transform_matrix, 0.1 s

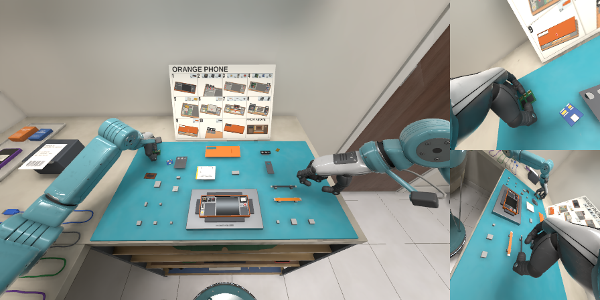R 385 -243 96, 0 0 -100, 41 91 0, 14, tips 18 27 106, 18 67 108, 6 43 74. L 593 281 4, 1 -8 -100, -96 -28 1, 14, tips 17 -26 107, 18 -66 108, 6 -43 68. Base. Head 0 46. Camera 168 0 466, 70 0 -72, 0 -100 0
right matrix: -0.913 0.408 -0.001 0.385 0.408 0.913 0.001 -0.243 0.001 0.000 -1.000 0.096; gripper: 0.014; thumb: 0.018 0.027 0.106; index: 0.018 0.067 0.108; middle: 0.006 0.043 0.074
left matrix: 0.277 -0.961 0.012 0.593 -0.957 -0.277 -0.085 0.281 0.085 0.012 -0.996 0.004; gripper: 0.014; thumb: 0.017 -0.026 0.107; index: 0.018 -0.066 0.108; middle: 0.006 -0.043 0.068
base: 0.000 0.000 0.000
head: 0.000 0.800

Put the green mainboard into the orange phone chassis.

right index: 0.018 0.066 0.108; middle: 0.007 0.043 0.073
left matrix: 0.243 -0.970 0.009 0.593 -0.966 -0.243 -0.085 0.281 0.085 0.012 -0.996 0.021; gripper: 0.000; thumb: 0.017 -0.028 0.106; index: 0.017 -0.062 0.107; middle: 0.006 -0.044 0.066
